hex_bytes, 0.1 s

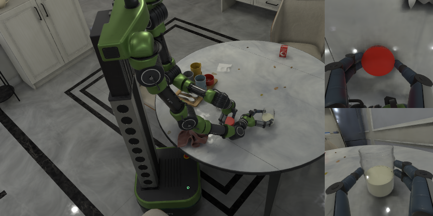R 410 1383 1207, 97 12 23, 23 0 -97, 66, tips 0 -43 146, 12 41 147, -12 41 147. L 194 1421 1238, 0 100 0, 79 0 62, 66, tips 0 41 145, 12 -41 147, -12 -42 147. Base. Camera 2188, -10 71 70, 99 15 0

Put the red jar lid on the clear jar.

800800800800800800A1280087C7D88007A17E68007A07E68008008008008008009B48007DA7EF8008297F88008237F8800800800
